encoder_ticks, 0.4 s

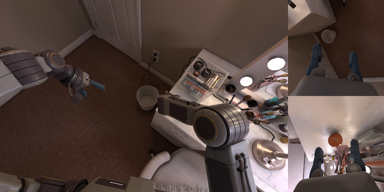R joints 114 -14 27 89 61 -22 79, 409 -195 795, 10 -59 -80, 99 16 0, 71. L joints 163 31 9 112 23 -51 3, 368 249 979, 2 -30 -95, -37 89 -29, 72. Torso joints 476. Base. Camera 215 10 1413, 36 6 -93, 17 -98 0
3347,1891,2356,3064,2747,1795,2947,71,3907,2397,2153,3319,2312,1473,2087,72,476,0,0,2048

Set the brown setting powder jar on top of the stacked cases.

3304,1917,2323,3066,2709,1856,2936,71,3907,2397,2153,3319,2312,1473,2087,72,476,0,0,2048
